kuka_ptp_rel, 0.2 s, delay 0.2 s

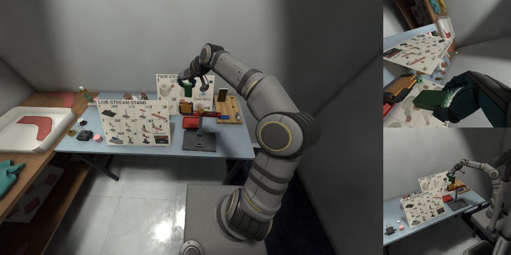R joints 25 22 55 78 1 48 -68, 552 200 1191, 46 -10 -88, 19 98 -1, 31, tips 13 17 104, 19 61 105, 6 60 105. Torso joints 577. Base. Head 2 52. Camera 15 162 1543, 62 2 -78, 4 -100 0

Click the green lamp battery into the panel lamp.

PTP_REL {A1 0.19, A2 0.63, A3 0.14, A4 0.67, A5 0.03, A6 -0.62, A7 -1.37}
GRIP(16.7)
